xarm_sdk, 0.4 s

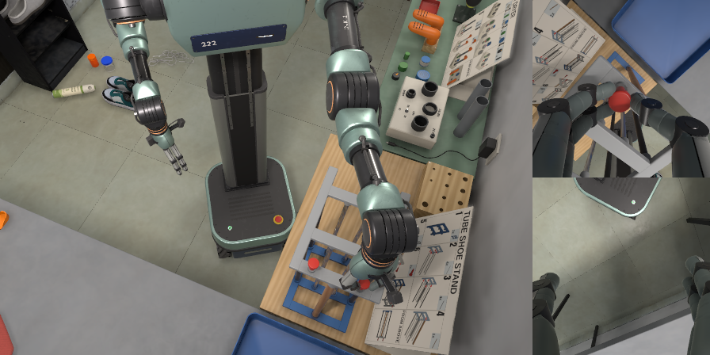R 133 -263 184, 0 1 -100, 87 49 1, 126, tips 0 -75 146, 12 74 147, -12 74 147. L 717 160 493, 10 1 -100, 12 -99 0, 13, tips 0 16 145, 12 -14 146, -12 -14 146. Base. Camera 888 -73 1334, -47 8 -88, 18 98 0
right.set_servo_cartesian([133.3, -262.5, 183.6, 179.7, -0.3, 119.5])
right.set_gripper_position(850)
right.move_thumb(0.0, -74.9, 145.6)
right.move_index(11.5, 73.7, 146.7)
right.move_middle(-11.5, 73.7, 146.7)
left.set_servo_cartesian([717.3, 159.8, 493.0, 179.9, -5.7, 7.1])
left.set_gripper_position(87)
left.move_thumb(0.0, 16.1, 145.0)
left.move_index(11.5, -13.8, 146.3)
left.move_middle(-11.5, -14.0, 145.9)
base.move(0.0, 0.0, 0.0)

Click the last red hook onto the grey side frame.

right.set_servo_cartesian([134.4, -262.3, 183.6, 179.7, -0.2, 119.5])
right.move_index(11.5, 73.6, 146.8)
right.move_middle(-11.5, 73.6, 146.8)
left.set_servo_cartesian([716.8, 160.1, 478.9, 180.1, -5.1, 7.2])
left.set_gripper_position(3)
left.move_thumb(0.0, -3.9, 136.1)
left.move_index(11.5, 2.9, 139.5)
left.move_middle(-11.5, 1.8, 139.2)
base.move(0.0, -0.1, 0.0)
